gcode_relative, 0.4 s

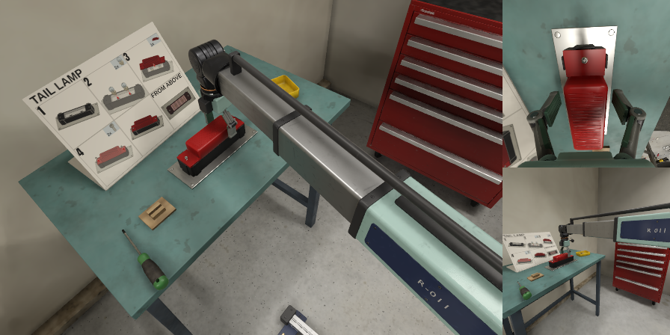R 859 -184 68, 0 0 -100, -100 -1 0, 80. Base. Camera 298 238 733, 46 -43 -78, -74 -67 -7

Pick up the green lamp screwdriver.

G91 G1 X-17.3 Y39.3 Z31.2 A-2.2 B-8.0 C8.2 S76.2
